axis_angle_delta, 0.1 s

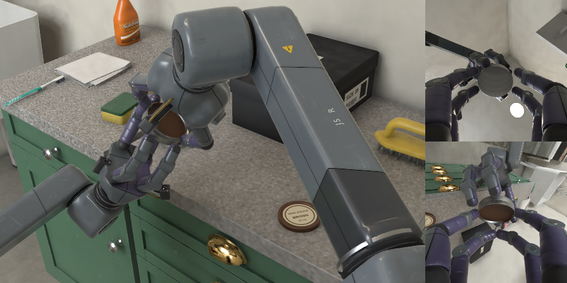R 612 103 231, 36 62 -70, -20 78 59, 65, tips 23 -41 175, 22 43 176, -22 8 167, -22 -8 167. L 593 116 208, 22 -55 81, 76 62 21, 70, tips 22 44 176, 22 -45 176, -22 -46 176, -22 45 176. Camera 93 -445 658, 62 57 -54, 66 -75 -4

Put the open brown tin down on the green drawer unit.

right position: 0.0 0.0 0.0; gripper: 5.0; thumb: 0.0 2.9 -0.8; index: 0.0 -4.4 -1.5; middle: 0.0 -0.4 -0.2; ring: 0.0 0.4 -0.2
left position: 0.0 0.0 0.0; gripper: 7.3; thumb: -0.1 0.2 0.0; index: 0.0 -0.1 0.0; middle: 0.0 0.0 0.0; ring: 0.0 0.2 0.0
